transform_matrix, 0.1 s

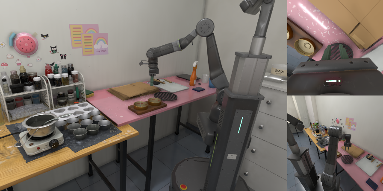R 230 480 890, 0 -1 -100, 100 5 0, 28. Base. Camera -1077 441 1292, 93 7 -36, 9 -99 5
matrix: -0.049 0.999 -0.003 0.230 0.999 0.049 -0.006 0.480 -0.006 -0.003 -1.000 0.890; gripper: 0.028
base: 0.000 0.000 0.000

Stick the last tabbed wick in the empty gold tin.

matrix: 0.039 0.999 0.003 0.291 0.999 -0.039 -0.004 0.466 -0.004 0.003 -1.000 0.888; gripper: 0.033
